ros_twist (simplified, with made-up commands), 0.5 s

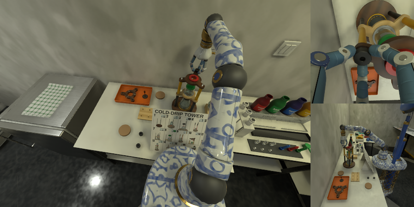R 652 -16 319, 0 0 -100, -84 54 0, 25, tips 0 -20 148, 18 10 148, -18 11 148. Base. Head 8 53. Camera 14 161 776, 59 8 -80, 14 -99 0

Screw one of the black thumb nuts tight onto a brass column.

twist: {linear: {x: 0.000, y: 0.000, z: 0.000}, angular: {x: 0.00, y: 0.00, z: -2.08}}
gripper: {position: 0.023}
thumb: {thumb_x: 0.000, thumb_y: 0.056, thumb_z: -0.040}
index: {index_x: -0.068, index_y: -0.039, index_z: -0.065}
middle: {middle_x: 0.076, middle_y: -0.045, middle_z: -0.065}
cmd_vel: {linear: {x: 0.000, y: 0.000}, angular: {z: 0.000}}
head: {pan: 0.00, tilt: 0.00}
